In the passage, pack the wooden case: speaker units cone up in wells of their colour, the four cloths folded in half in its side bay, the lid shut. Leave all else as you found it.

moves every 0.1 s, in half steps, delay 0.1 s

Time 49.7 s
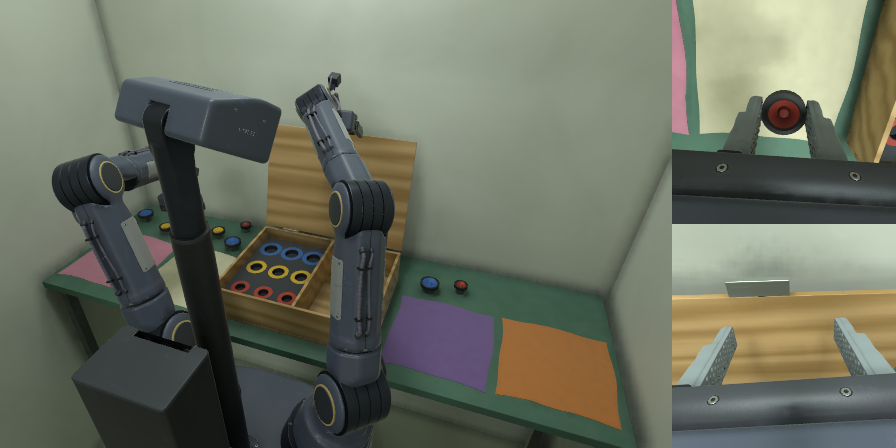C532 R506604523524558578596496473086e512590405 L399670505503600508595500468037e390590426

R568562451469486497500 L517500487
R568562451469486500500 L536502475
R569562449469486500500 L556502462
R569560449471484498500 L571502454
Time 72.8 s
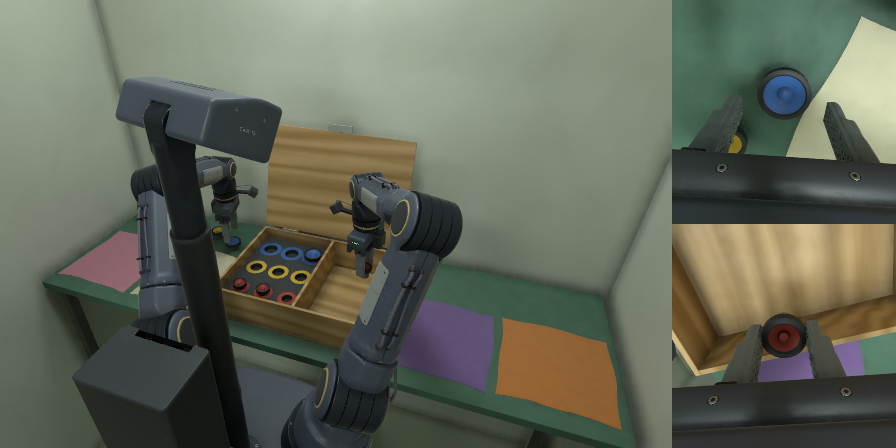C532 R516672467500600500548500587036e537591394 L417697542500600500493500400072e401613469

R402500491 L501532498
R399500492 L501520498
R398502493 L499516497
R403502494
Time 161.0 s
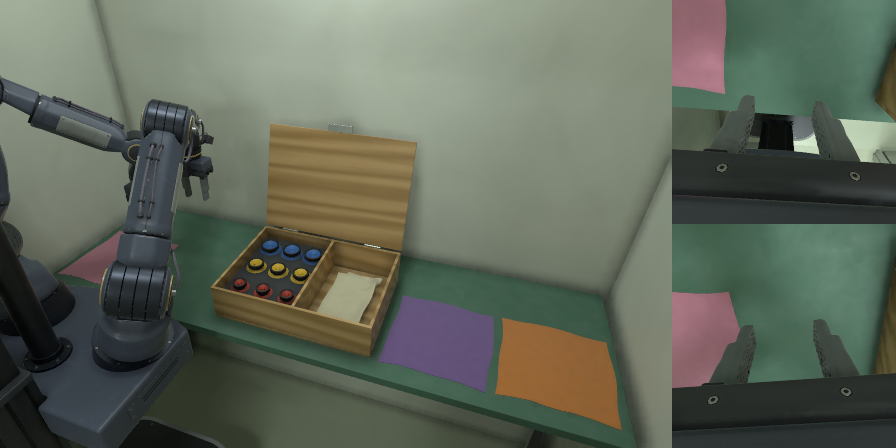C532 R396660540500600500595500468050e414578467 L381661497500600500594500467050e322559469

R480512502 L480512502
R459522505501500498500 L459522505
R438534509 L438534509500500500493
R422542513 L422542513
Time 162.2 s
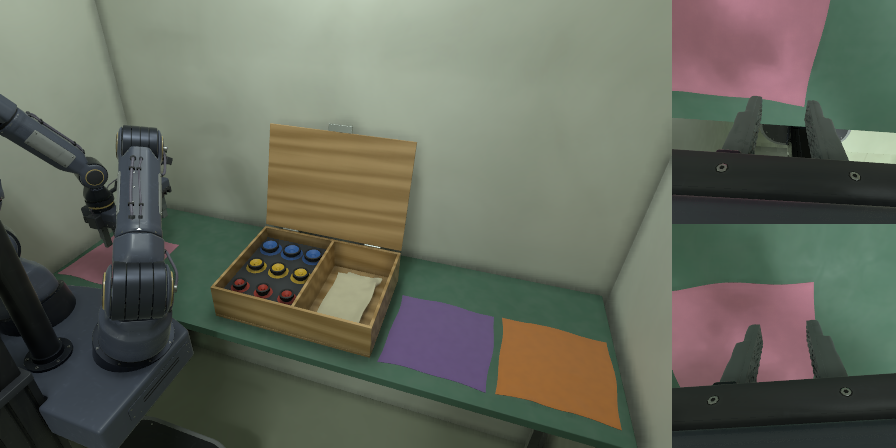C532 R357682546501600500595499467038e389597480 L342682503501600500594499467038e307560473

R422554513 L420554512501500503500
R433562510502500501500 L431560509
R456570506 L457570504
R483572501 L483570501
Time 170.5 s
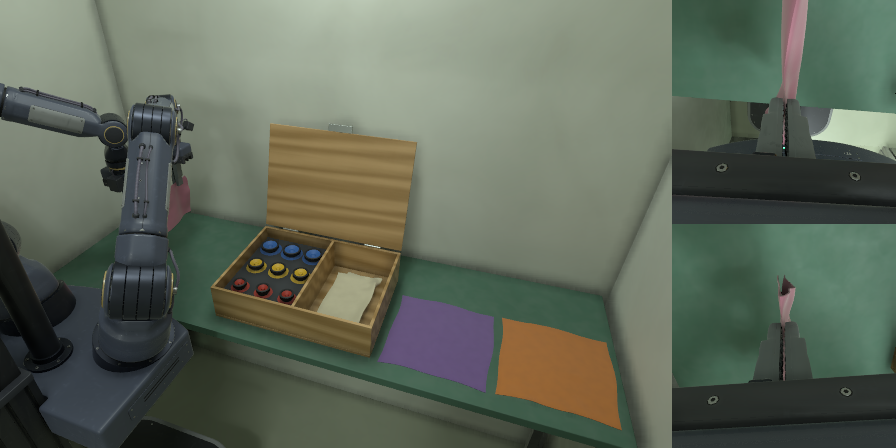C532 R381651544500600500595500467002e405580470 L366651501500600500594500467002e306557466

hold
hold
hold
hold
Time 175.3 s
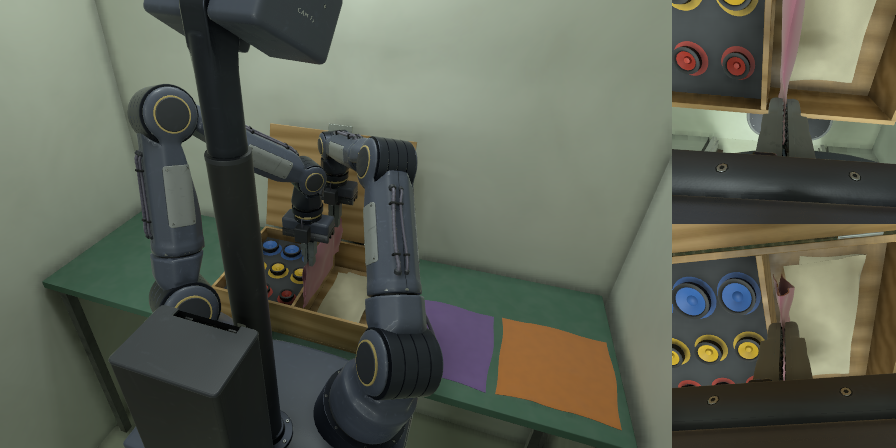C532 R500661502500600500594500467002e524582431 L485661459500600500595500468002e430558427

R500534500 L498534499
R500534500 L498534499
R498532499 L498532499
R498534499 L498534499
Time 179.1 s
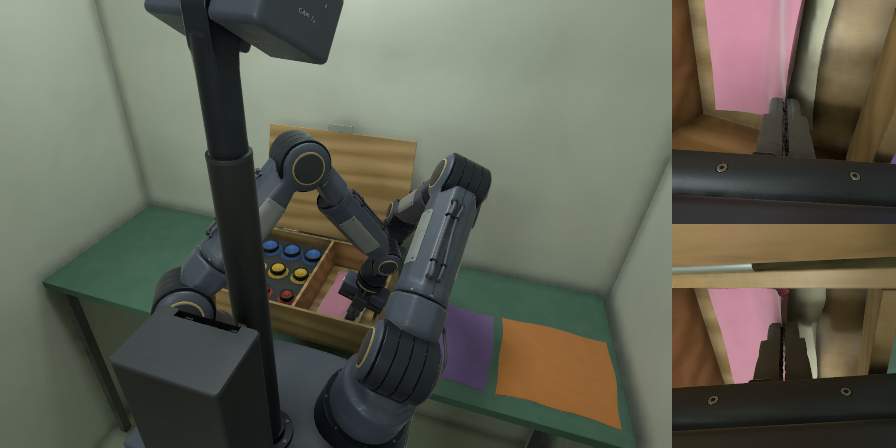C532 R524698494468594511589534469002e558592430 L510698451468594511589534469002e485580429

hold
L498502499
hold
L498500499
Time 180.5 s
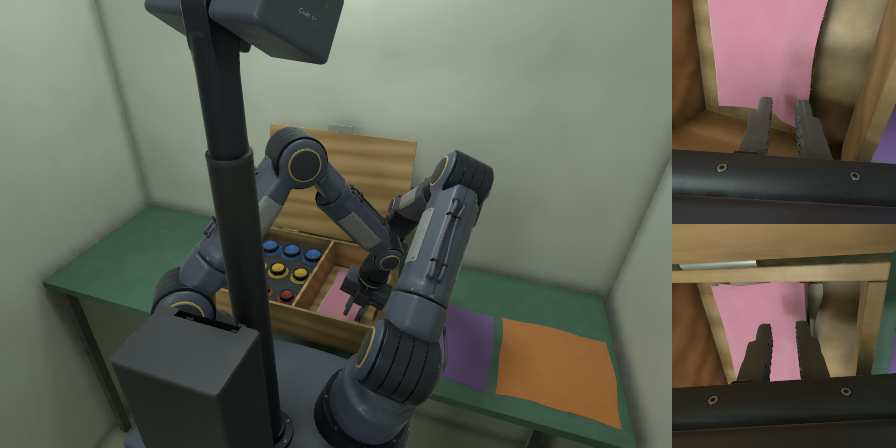C532 R526694493469594511589533469020e558590429 L511694451470595511589532469020e483578429

R513436494496500491500 L514438492496500491500
R510440495496500488500 L510442495495500490500
R502446497495500485500 L504446498495500485500
R498450499493500481530 L498450499494500482530
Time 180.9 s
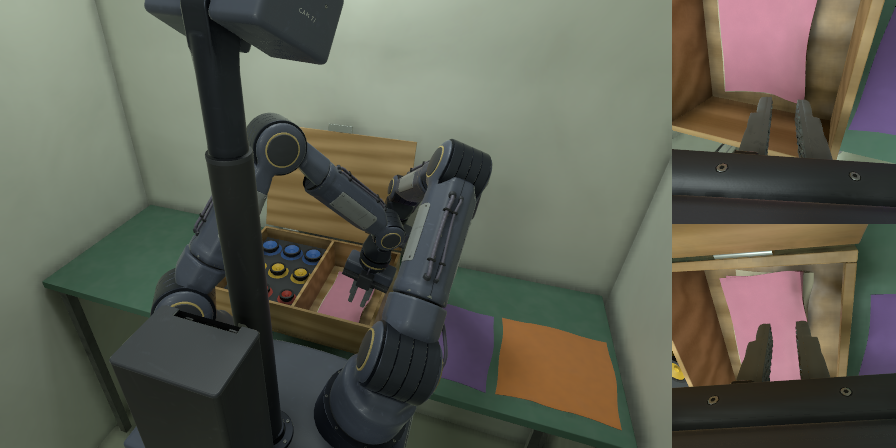C532 R529681493477597508591525468020e555582424 L514681450477597508592524468020e475571428

R496452500494500480500 L494452499494500480500
R493452500494500480500 L493454500494500480500
R493456500494500480500 L494456501493500481500
R494462501494500482500 L496462500493500484500
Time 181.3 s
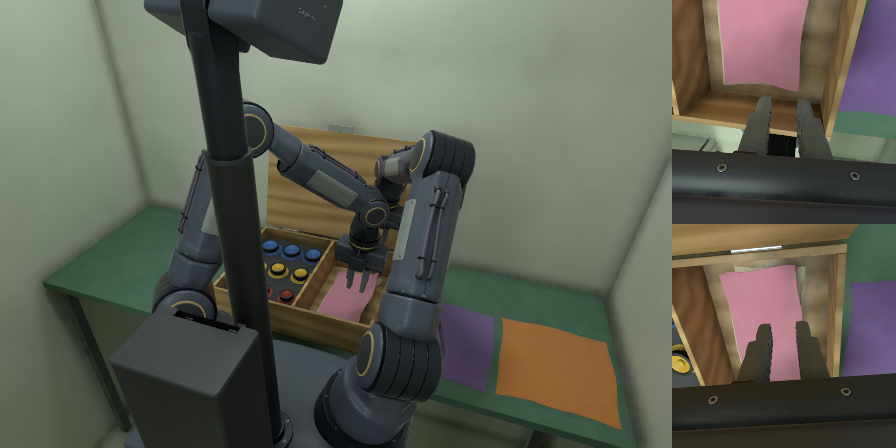C532 R528670493491600503594510467027e546577422 L513670450492600504594509467029e461564428

R496472500496500488500 L496472500496500488500
R497478498496500491500 L497480498496500491500
L498490499
hold
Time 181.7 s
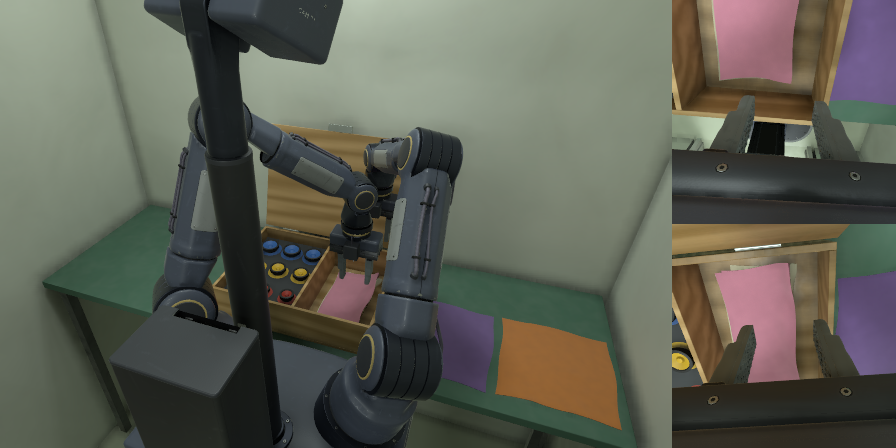C532 R527664493500600500594501467050e541576422 L512664450500600500595500467050e452562429

hold
hold
R498500499 B500499500
B500491500
B500476500
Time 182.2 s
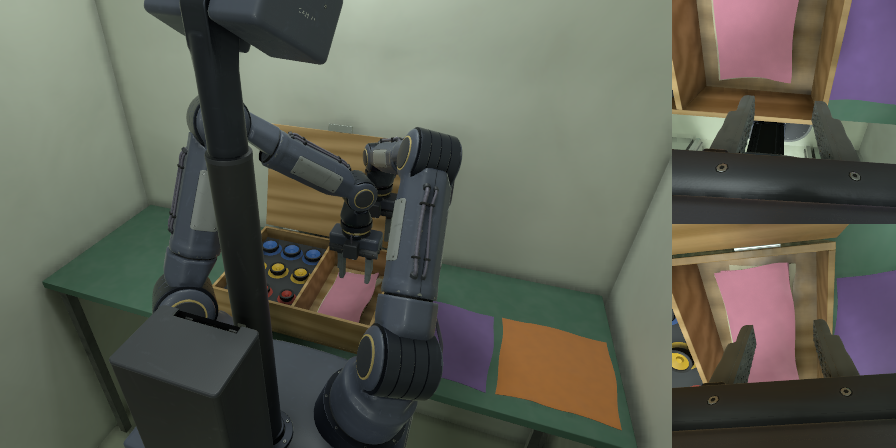C532 R527664493500600500594500467050e541576422 L512664450500600500595500467050e452561429

B500460500
B500450500
B499447501
B499452501
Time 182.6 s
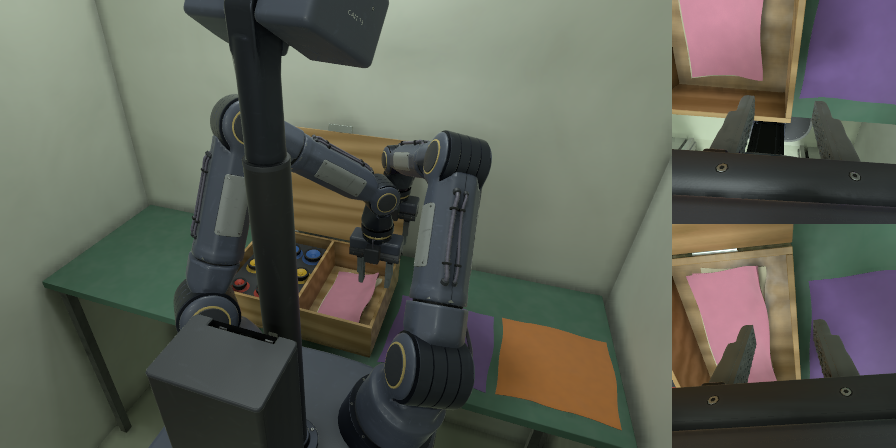C532 R541664488500600500594500467050e555576417 L526664445500600500595500467050e466561424

B500461500
B500477499
hold
hold
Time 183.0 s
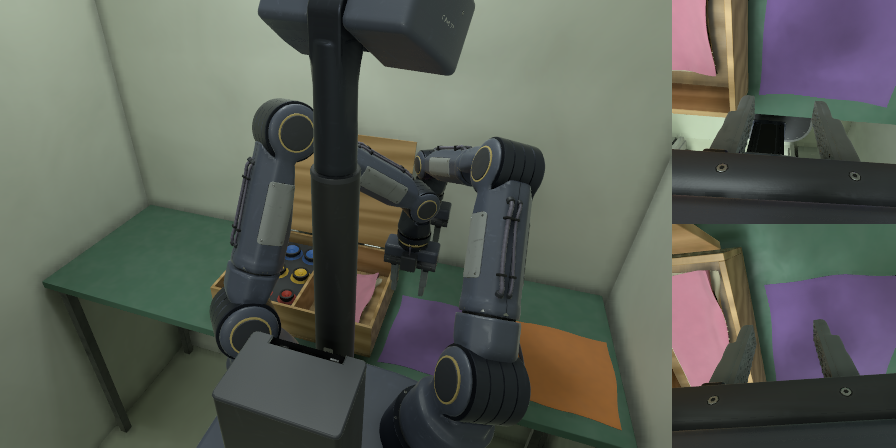C532 R557664483499600500594501467050e570576412 L543664440500600500595501467050e481561418

hold
hold
hold
hold
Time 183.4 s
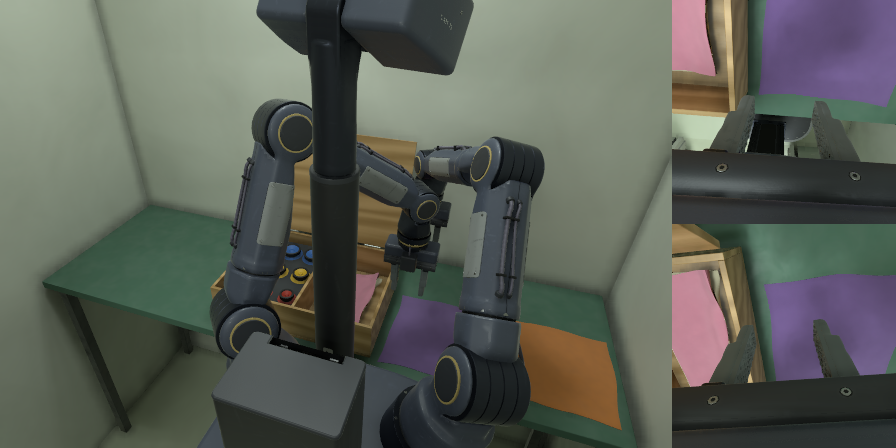C532 R557664483500600500594500467050e570576412 L542664440500600500595500467050e481561418

R511512490500500500492 L511512490500500500492
R526526481 L526526481
R542540470 L541540469
R549548462 L548550464
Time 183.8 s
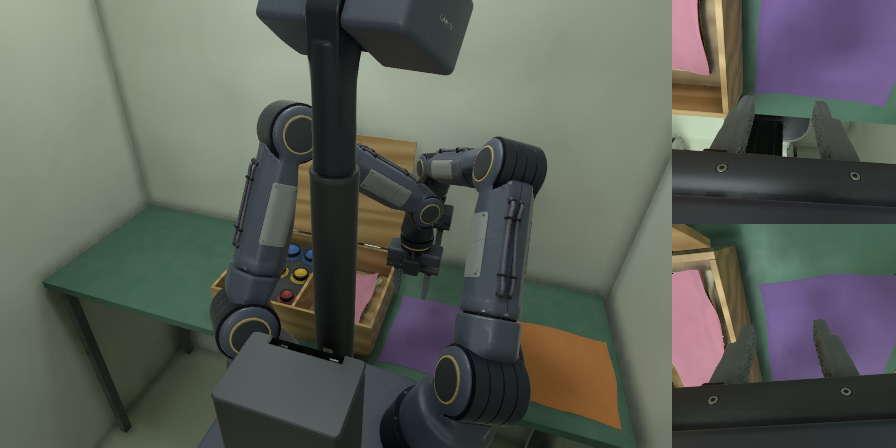C532 R559667481500600500594500467050e572575411 L544667438500600500595500467050e484562418

R549552462501500498493 L551554463500500500493
R548558464 L548558464
R541566469 L539566468
R529572476 L527572475499500497500
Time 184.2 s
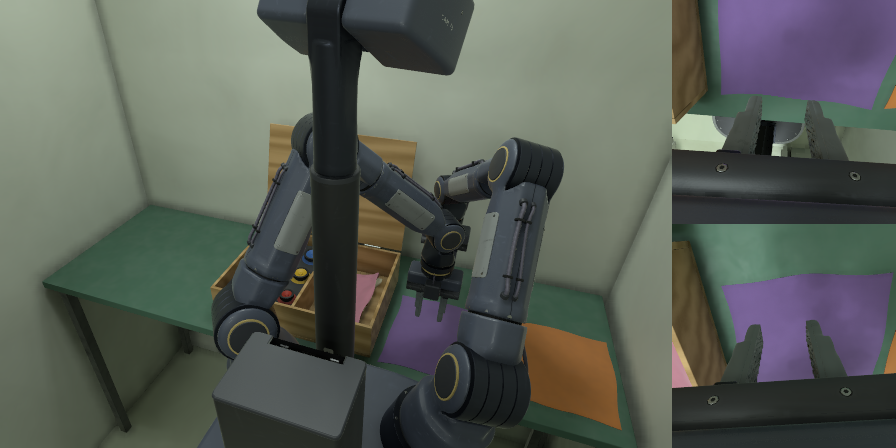C532 R570678473500600500594500467037e577575409 L555678430499600500595501467038e498568418

R516578482 L516578482
R507580488 L507580488
R502578489 L504578490
R503568492 L503568492
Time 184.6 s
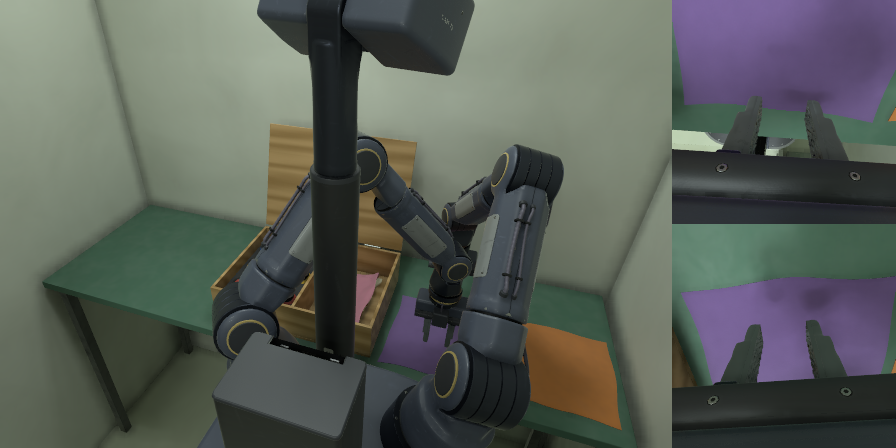C532 R574694470500600500594500467037e580581414 L559694427500600500595500467038e510576418

R501550494 L501552494
R500538496 L498538496
R499520497 L499520497
R499506497 L498506499
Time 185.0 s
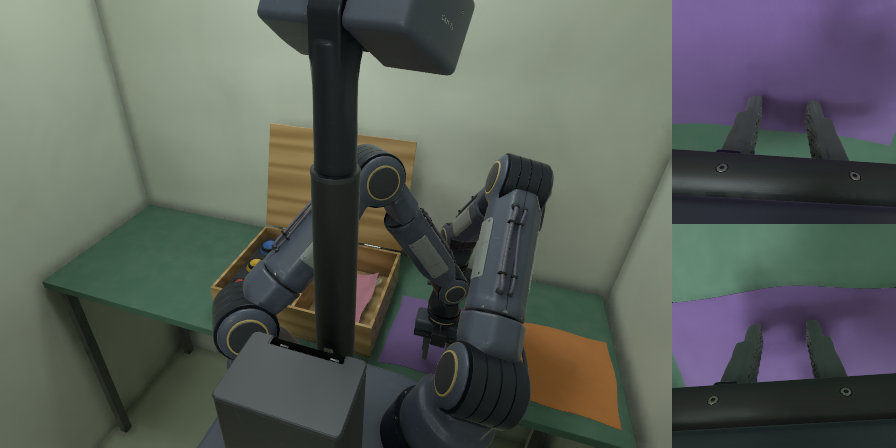C532 R575706468500600500594500467037e580587420 L560706425500600500595500467038e517583419

hold
R498500499
hold
R498504499 L498504499
R501506498 L498506499
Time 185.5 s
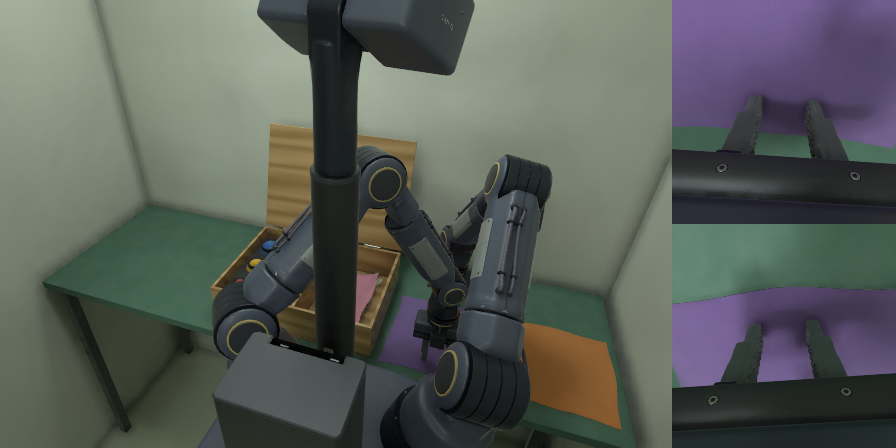C532 R575706468500600500594500467037e580587420 L560706425500600500595500467038e517583419

R501508498 L498508499
L498506499
R498504499 L498504499
hold
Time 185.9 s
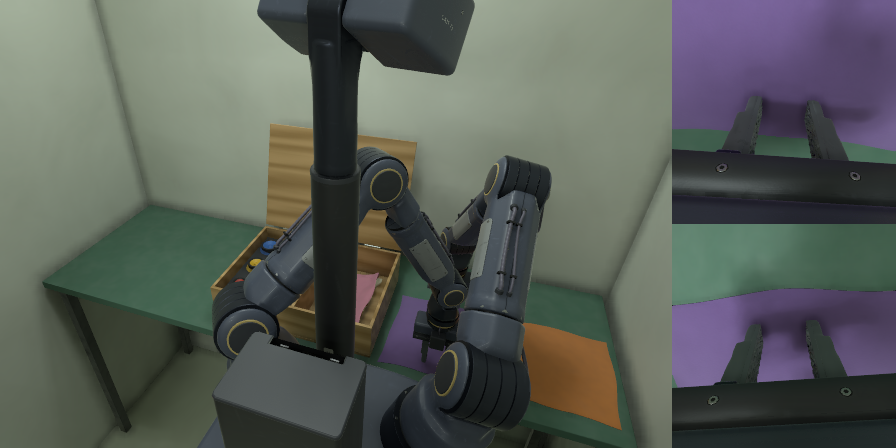C532 R575708468500600500594500467037e580588420 L560708425500600500595500467038e518583419

hold
hold
R499502497 L498504499
R499506497 L498508499
R498510499 L498510499
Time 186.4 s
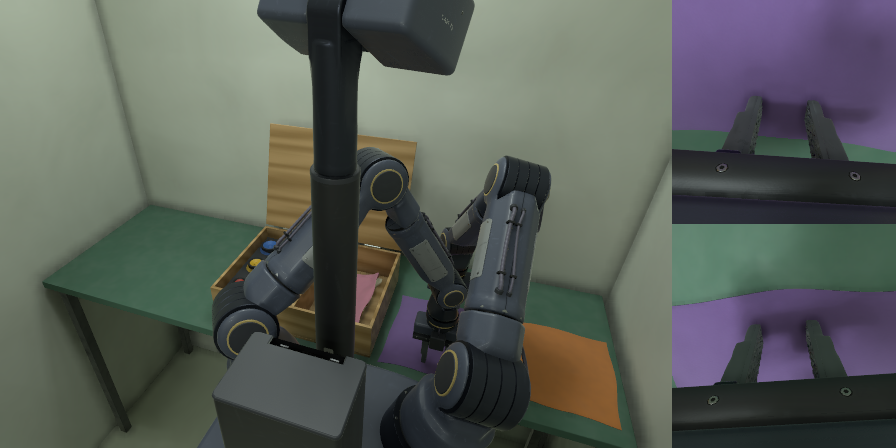C532 R575708468500600500594500467037e580588420 L560708425500600500595500467038e518584420

R498510499
R498508499 L499506497
hold
R498506499500500500492 L499508497500500500492
L499506497
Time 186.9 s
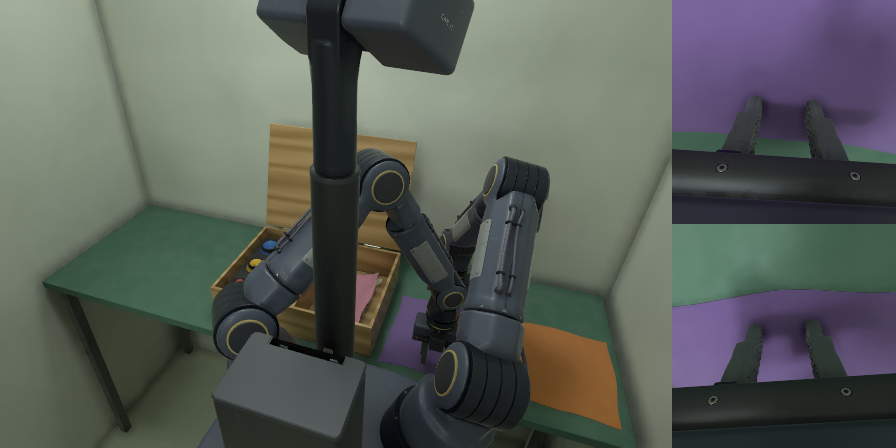C532 R575709468500600500594500467037e580588421 L560709425500600500595500467038e519584420

hold
hold
hold
hold
R501506498500500500492 L498504499500500500492
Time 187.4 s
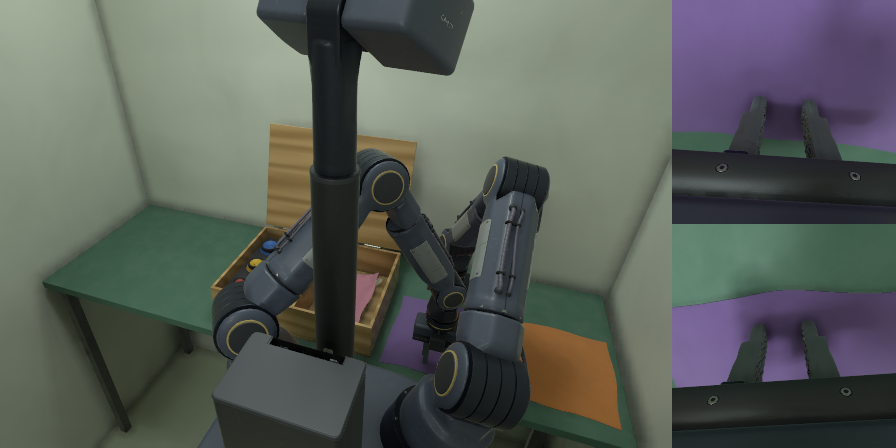C532 R575709468500600500594500467030e580588421 L560709425500600500595500467031e519584420

hold
L498506499
hold
R498506499500500500494 L498506499500500500494
hold
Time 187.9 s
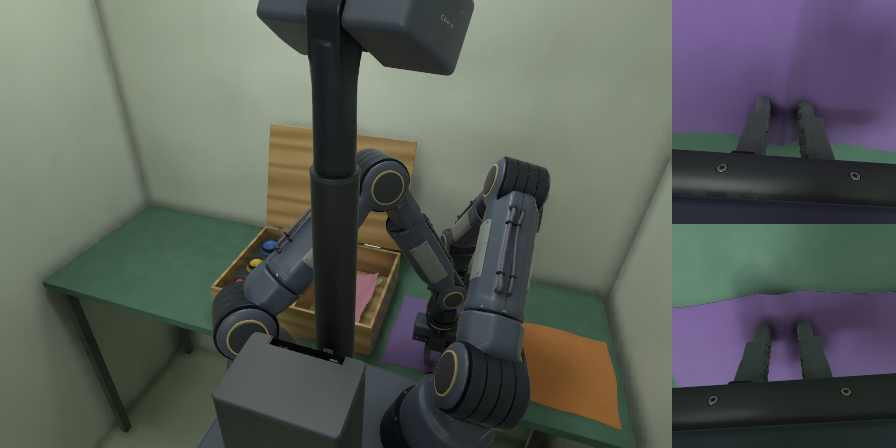C532 R575709468500600500594500467018e580588421 L560709425500600500595500467018e519584420

hold
hold
R498506499500500500493 L499506497500500500492
hold
hold
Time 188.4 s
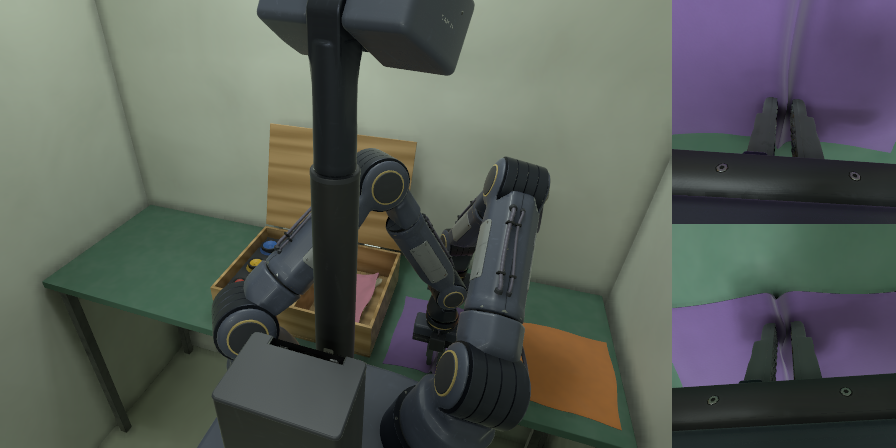C532 R575709468500600500594500467011e580588421 L560709425500600500595500467011e519584420

L498504499
R498506499500500500496 L498506499500500500497
hold
R498506499500500500503 L498506499500500500503
hold
R498506499500500500497 L498506499500500500497
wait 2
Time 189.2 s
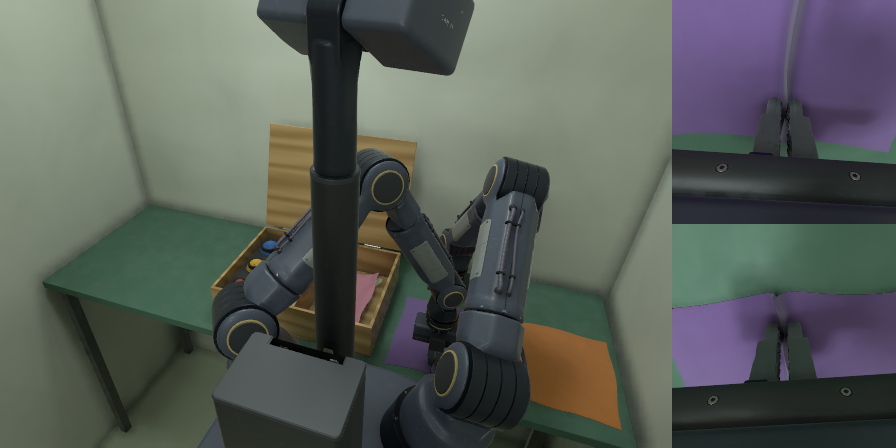C532 R575709468501600500594500467006e580588421 L560709425500600500595500467006e519584420

hold
hold
R498506499
L498504499500500500497
R498506499500500500497
L498506499
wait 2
R498492499 L499492497503500499500
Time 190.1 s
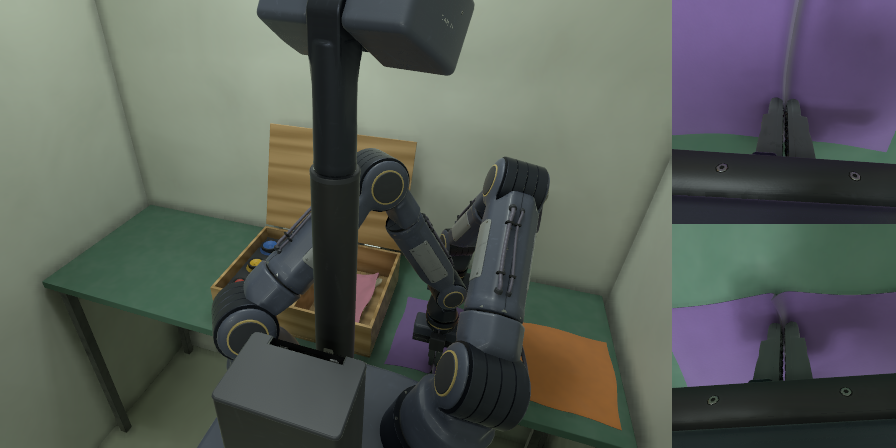C532 R575709468501600500594500467002e580588421 L560709425500600499595500468002e518584420

R498476499499500502500 L499476497
R498458499 L499458497
R498446499 L498446499
R498442499 L498442499
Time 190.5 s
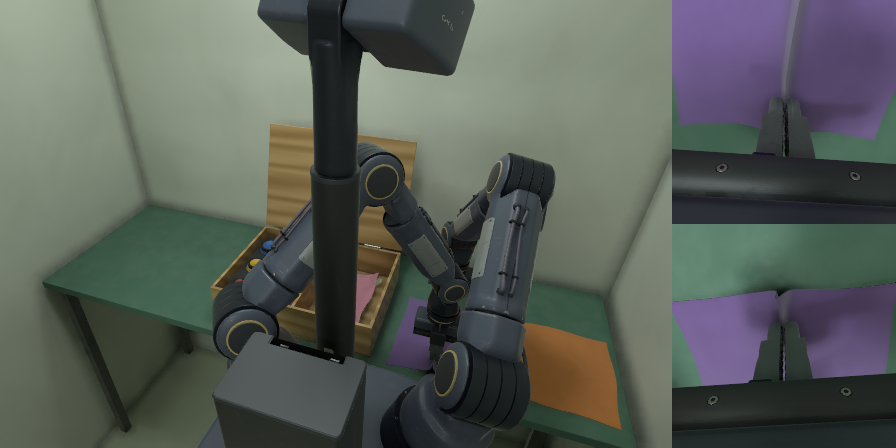C532 R575702468500600500594500467002e580586418 L560702425500600501595500468002e516581418

R498440499 L499442497
R498440499 L501442498
R497442501 L500442500
R496444502 L496442502
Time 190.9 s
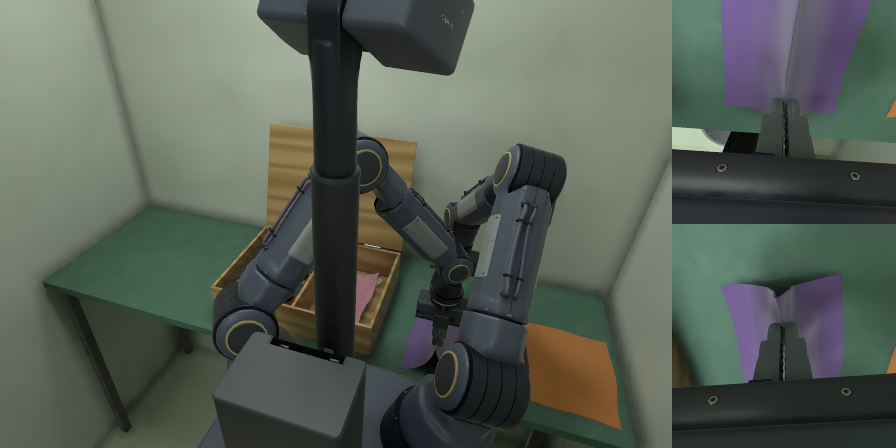C532 R575689468500600500594500467002e580579412 L560689425501600501595500468002e509574416

R494442506 L494442506
R493442507 L493444507
R492442509 L492444509
R488444511 L489444510
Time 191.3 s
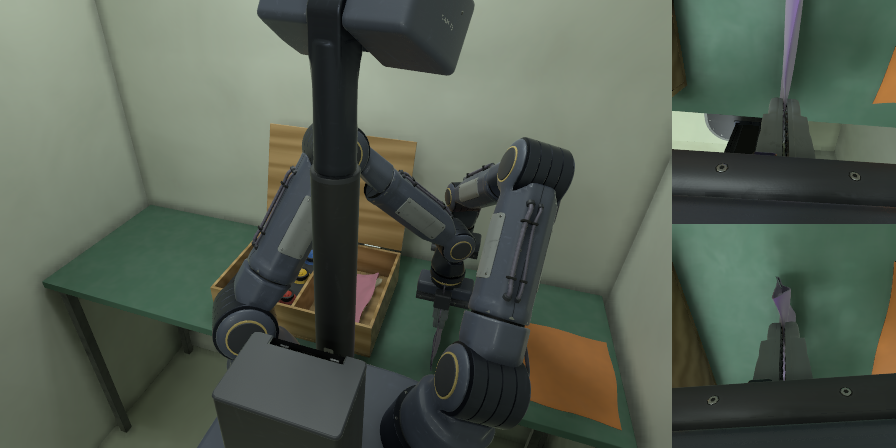C532 R574677470500600500594500467002e579574407 L559677427500600501595500467002e501568415

R487446513 L487446513
R485446517 L486446515
R484446518 L485448517
R480448518 L481448519
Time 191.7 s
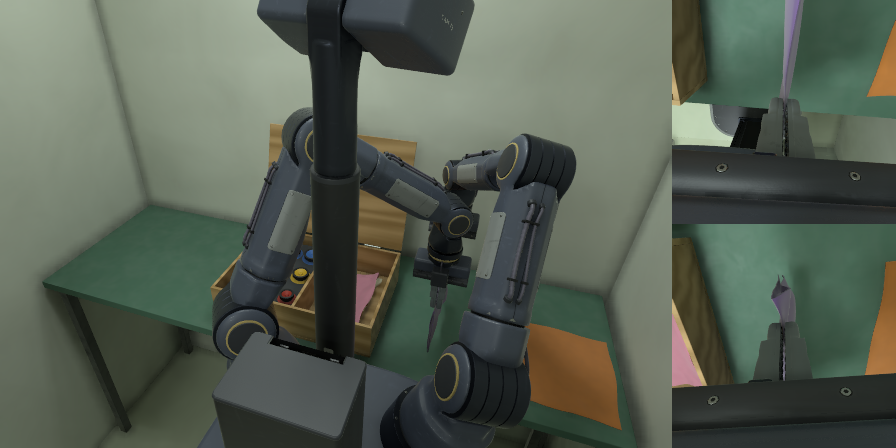C532 R571665473500600500594500467002e578571404 L556665430501600501595500467002e493564415

R476452520 L476452520
R469456523 L468456520
R462462523 L463462522
R456472522 L456470522
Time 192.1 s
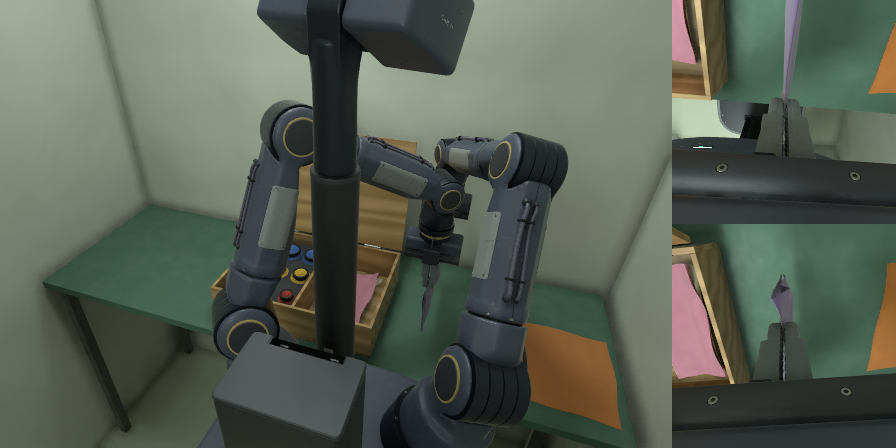C532 R565654478500600499594500467002e574571405 L550653435501600501595500467002e482560414

R449480522 L450480523
R447490521 L447490521
R444494522502500501500 L444496522
R442498521 L442500521
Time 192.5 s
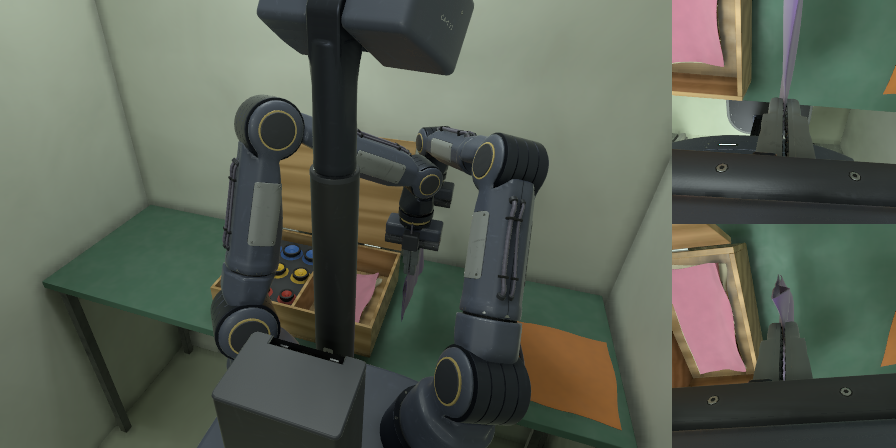C532 R555651483500600499594500467002e570572408 L540650440501600501595500467002e475559414

R442500521 L443500519
R443502519 L443500519
R445502520 L443502519
R449502518 L447502517
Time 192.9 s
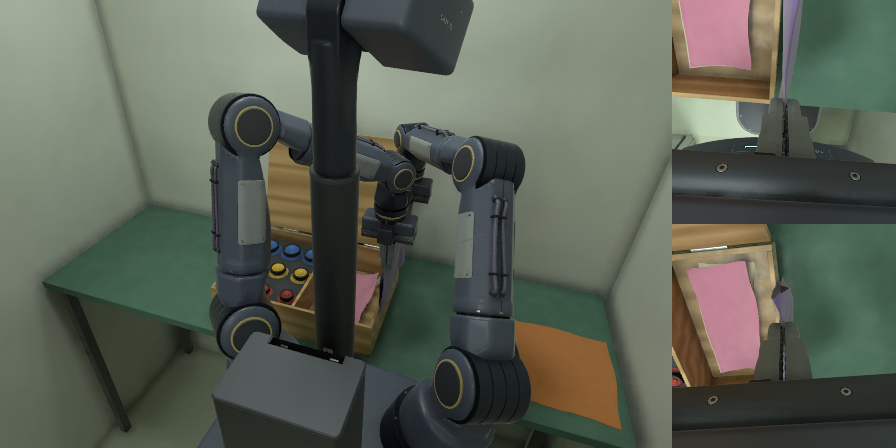C532 R543650487500600500594500467002e563575413 L528650444501600501595500467002e466557414

R453502515 L454502514
R462500512 L463500510
R474500508 L474500508
R486500503 L486500503
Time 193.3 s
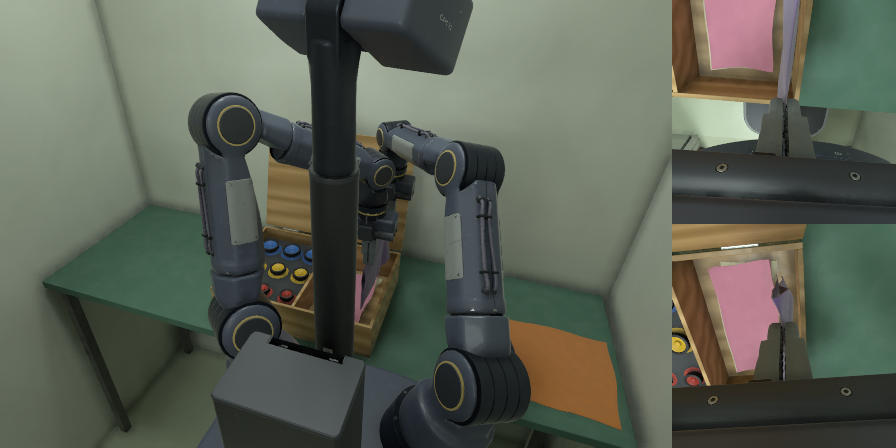C532 R534650491500600500594500467002e557579417 L519650448501600501595500467002e459557413

R496502500 L496502500
hold
hold
hold
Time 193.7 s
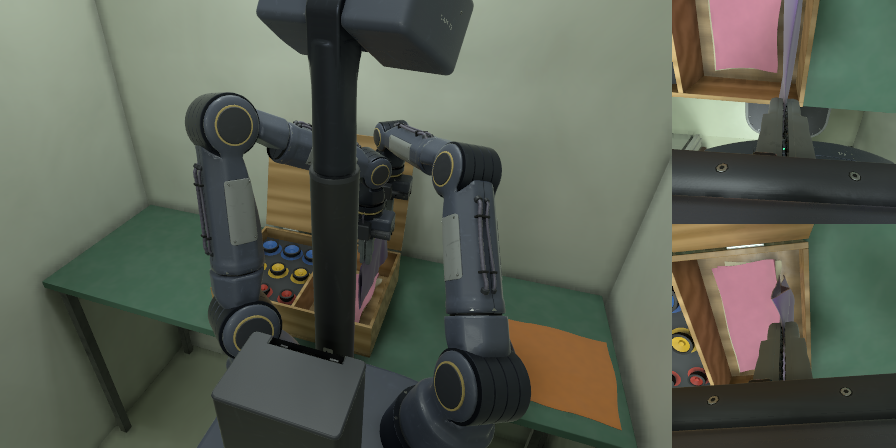C532 R533650491499600500594501467002e556579417 L518650448500600501595500467002e458557412

hold
R501500498
L502500497
hold
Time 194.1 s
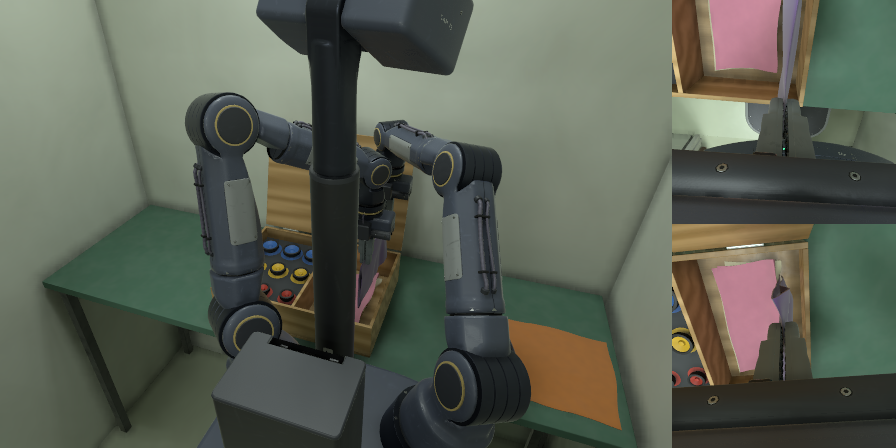C532 R533650491499600500594501467002e556579417 L518650448500600501595500467002e458557412

hold
hold
R501502498
hold
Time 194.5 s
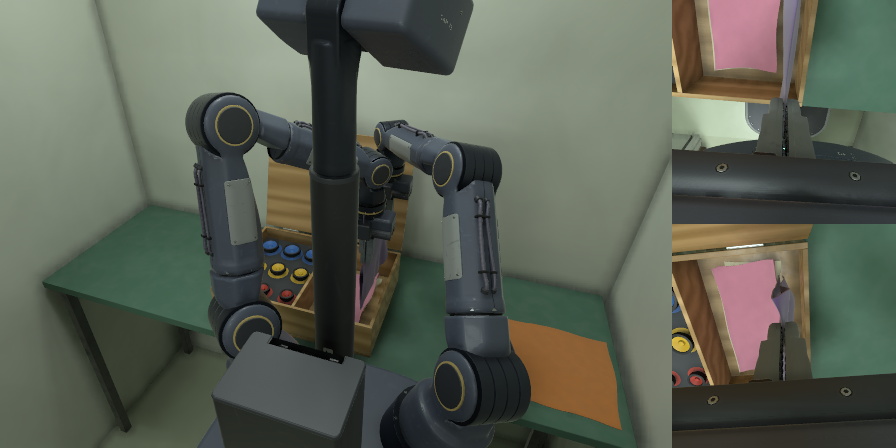C532 R533650491499600500594501467002e556579417 L518650448500600501595500467002e458557412

hold
hold
L499502497
hold
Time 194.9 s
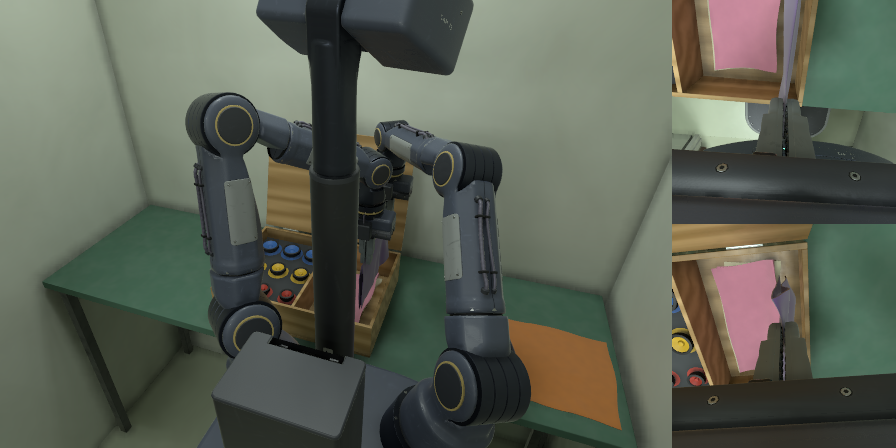C532 R533651491499600500594501467002e556579417 L518650448500600501595500467002e458557412

hold
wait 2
R498508499 L499508497499500502500
R498516499501500498500 L498518499
R498526499 L498528499
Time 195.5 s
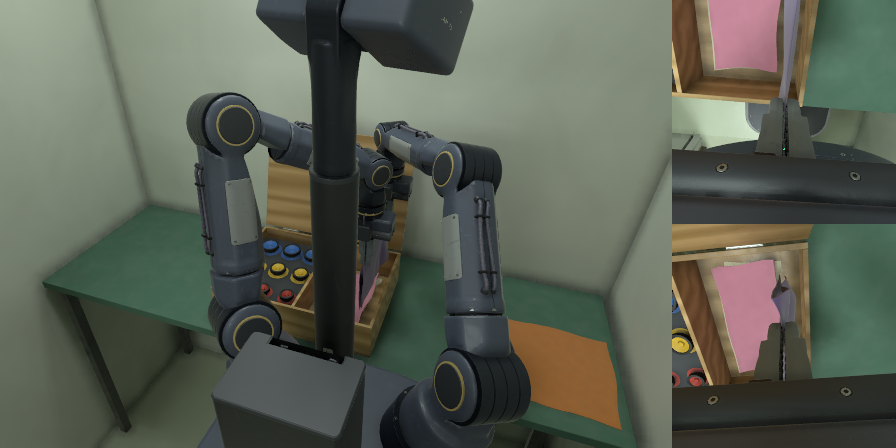C532 R533651491500600500594500467002e556580417 L518651448500600500595500467002e458557413

R498532499 L497532498
R498536499 L497534498
R498534499 L498536499
R498534499 L498536499
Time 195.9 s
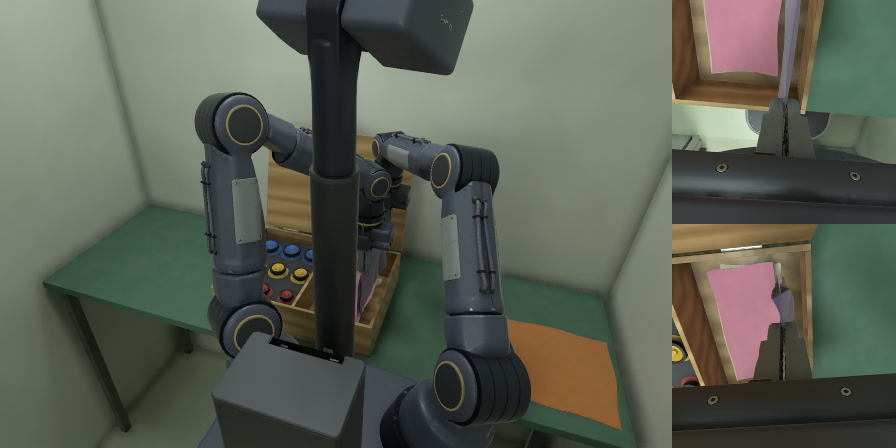C532 R533659491500600500594500467002e556581419 L518659448500600500595500467002e462558415

R498534499 L497534501
R498536499 L496534500
R498534499 L497534498
R497534501 L498534499
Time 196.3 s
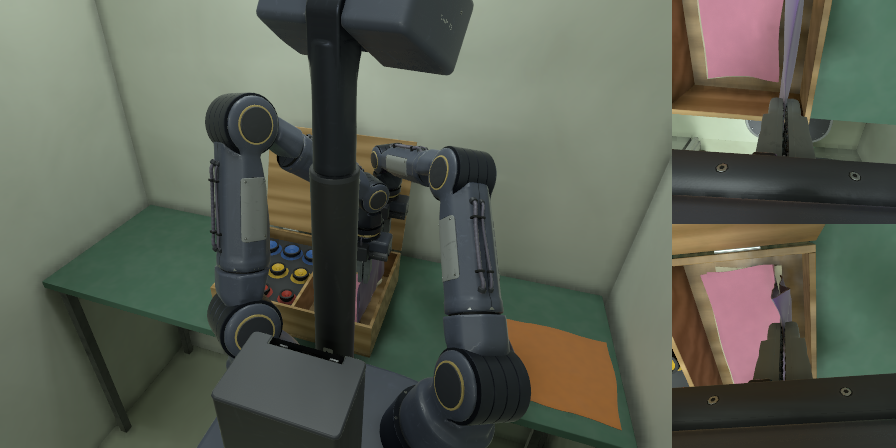C532 R532665491500600500594500467002e555583420 L517665448500600500595500467002e464558417

R498536499 L497536498
R496534500 L494534499498500499500
R492532502499500497500 L490532501
R485532505499498494500 L486532503498500496500
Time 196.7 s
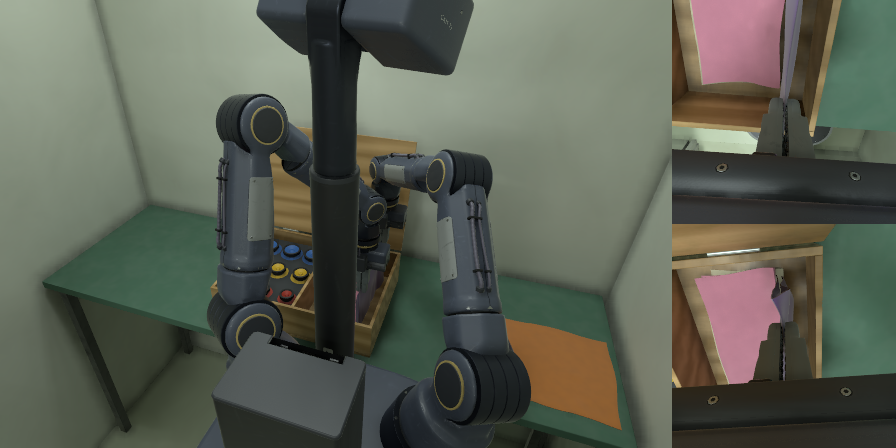C532 R531673492500600500594500467002e555585422 L516673449500600499595500467002e467560420

R482528506499498494500 L483530504499500494500
R481526505499500494500 L481528505498500492500
R481528505499500494500 L479528503498500492500
R478528505498500492500 L479526503497500493500
